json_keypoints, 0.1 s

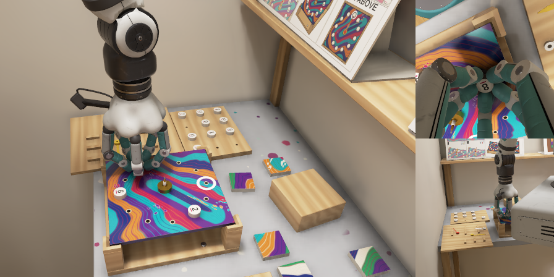R 380 -225 78, 0 0 -100, 73 -69 0, 18, tips 0 -17 145, 16 -5 144, 10 14 144, -10 14 144, -16 -5 144. Base. Camera -54 -497 510, 77 25 -59, 35 -94 5
{"arm": {"points": [379.6, -225.3, 198.0, 365.6, -212.0, 78.0, 393.5, -238.2, 78.0], "thumb": [0.0, -17.4, 144.6], "index": [16.0, -5.4, 144.4], "middle": [10.3, 13.9, 144.3], "ring": [-9.7, 13.7, 143.8], "little": [-15.6, -5.1, 144.1]}, "base": [0.0, 0.0, 0.000]}

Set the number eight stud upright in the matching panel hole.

{"arm": {"points": [379.5, -225.5, 197.3, 364.4, -211.2, 77.3, 394.4, -239.5, 77.3], "thumb": [0.0, -19.1, 144.6], "index": [17.4, -5.6, 144.6], "middle": [11.4, 15.4, 144.4], "ring": [-10.9, 14.8, 144.2], "little": [-17.4, -5.3, 144.4]}, "base": [0.1, 0.0, 0.000]}
